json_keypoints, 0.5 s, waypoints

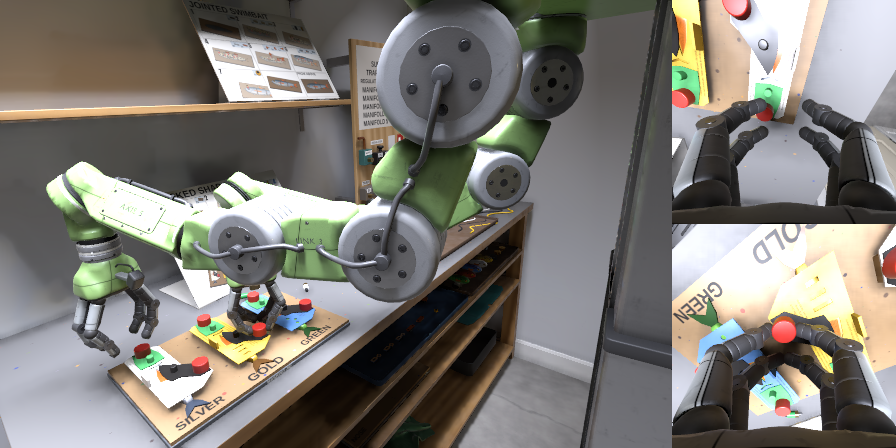R 482 134 47, 0 0 -100, 57 82 0, 20, tips 19 -17 146, 18 18 146, -18 6 142, -18 -6 142. L 592 333 89, 0 0 -100, -8 100 0, 39, tips 18 28 147, 18 -28 147, -18 -27 146, -18 27 147. Base. Camera -44 550 439, 58 -76 -29, -81 -59 -6
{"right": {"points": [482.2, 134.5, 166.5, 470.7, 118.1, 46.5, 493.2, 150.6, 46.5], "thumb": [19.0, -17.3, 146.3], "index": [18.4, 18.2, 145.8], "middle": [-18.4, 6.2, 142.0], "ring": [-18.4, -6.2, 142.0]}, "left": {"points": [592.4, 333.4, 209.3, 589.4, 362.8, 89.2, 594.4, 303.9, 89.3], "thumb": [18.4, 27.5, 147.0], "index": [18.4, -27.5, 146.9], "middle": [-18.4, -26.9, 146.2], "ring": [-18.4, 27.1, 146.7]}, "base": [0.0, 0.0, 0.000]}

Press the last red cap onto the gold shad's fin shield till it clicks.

{"right": {"points": [482.3, 134.0, 157.3, 475.3, 124.1, 37.3, 488.9, 143.6, 37.3], "thumb": [18.0, -1.3, 140.2], "index": [18.4, -5.9, 134.7], "middle": [-18.4, -3.8, 137.0], "ring": [-18.4, 3.8, 137.0]}, "left": {"points": [592.3, 333.4, 209.3, 589.3, 362.8, 89.3, 594.3, 303.7, 89.4], "thumb": [18.4, 28.4, 147.1], "index": [18.4, -27.4, 146.9], "middle": [-18.4, -27.2, 146.2], "ring": [-18.4, 26.8, 146.6]}, "base": [-0.1, 0.1, 0.000]}
